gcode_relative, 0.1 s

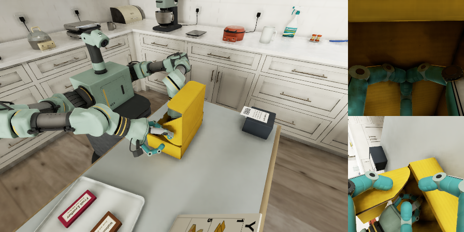R 585 -177 126, 61 58 -54, -69 4 -72, 41, tips 0 -29 133, 24 14 132, -24 14 132. L 548 -12 14, 20 -5 -98, 81 57 13, 0, tips 0 7 130, 6 -4 130, -7 -4 132. Base. Camera 812 -484 555, -41 64 -64, 84 54 -1

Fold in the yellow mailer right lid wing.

T1 G91 G1 X-0.7 Y5.9 Z0.5 A-0.7 B-1.9 C-1.0 S38.8
T1 M100 (thumb) 0.0 1.6 -0.3
T2 G91 G1 X0.0 Y0.0 Z0.0 A0.0 B0.0 C0.0 S0.5
